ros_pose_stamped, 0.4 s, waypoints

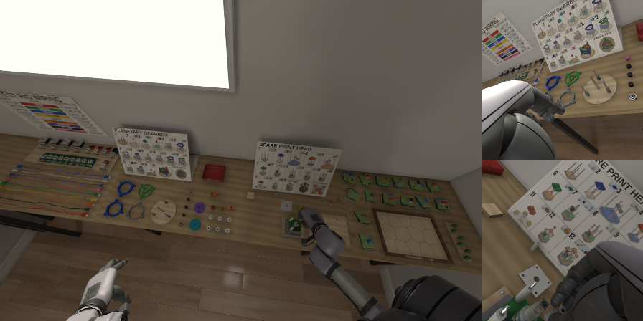R 260 -383 107, 8 -7 -99, 94 -33 10, 8, tips 15 36 124, 21 57 125, 5 61 125, -12 43 56, -28 40 51. L 369 320 271, 0 0 -100, -100 0 0, 96, tips 15 12 123, 26 -105 124, 5 -106 125, -16 -106 122, -40 -102 103. Base. Head -28 58. Camera 221 -32 961, 47 -25 -85, -47 -88 0
right_pose: {position: {x: 0.2598, y: -0.3834, z: 0.1073}, orientation: {x: 0.815, y: 0.577, z: 0.010, w: 0.052}}
right_gripper: {position: 0.0080}
right_thumb: {thumb_x: 0.0148, thumb_y: 0.0356, thumb_z: 0.1243}
right_index: {index_x: 0.0213, index_y: 0.0565, index_z: 0.1250}
right_middle: {middle_x: 0.0050, middle_y: 0.0606, middle_z: 0.1253}
right_ring: {ring_x: -0.0118, ring_y: 0.0426, ring_z: 0.0555}
right_little: {little_x: -0.0277, little_y: 0.0400, little_z: 0.0508}
left_pose: {position: {x: 0.3692, y: 0.3197, z: 0.2712}, orientation: {x: 0.707, y: -0.707, z: 0.000, w: 0.000}}
left_gripper: {position: 0.0960}
left_thumb: {thumb_x: 0.0150, thumb_y: 0.0120, thumb_z: 0.1231}
left_index: {index_x: 0.0259, index_y: -0.1054, index_z: 0.1244}
left_middle: {middle_x: 0.0050, middle_y: -0.1062, middle_z: 0.1253}
left_ring: {ring_x: -0.0161, ring_y: -0.1063, ring_z: 0.1217}
left_little: {little_x: -0.0397, little_y: -0.1020, little_z: 0.1032}
base: {forward: 0.0000, left: 0.0000, turn_left: 0.000}
head: {pan: -0.488, tilt: 1.013}

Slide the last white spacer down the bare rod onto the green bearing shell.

right_pose: {position: {x: 0.2599, y: -0.3838, z: 0.1191}, orientation: {x: 0.815, y: 0.577, z: 0.010, w: 0.052}}
right_gripper: {position: 0.0215}
right_thumb: {thumb_x: 0.0148, thumb_y: 0.0298, thumb_z: 0.1242}
right_index: {index_x: 0.0216, index_y: 0.0655, index_z: 0.1250}
right_middle: {middle_x: 0.0050, middle_y: 0.0656, middle_z: 0.1253}
right_ring: {ring_x: -0.0115, ring_y: 0.0400, ring_z: 0.0654}
right_little: {little_x: -0.0275, little_y: 0.0380, little_z: 0.0579}
left_pose: {position: {x: 0.3695, y: 0.3201, z: 0.2715}, orientation: {x: 0.707, y: -0.707, z: 0.000, w: 0.000}}
base: {forward: 0.0007, left: -0.0006, turn_left: 0.000}
head: {pan: -0.482, tilt: 1.014}
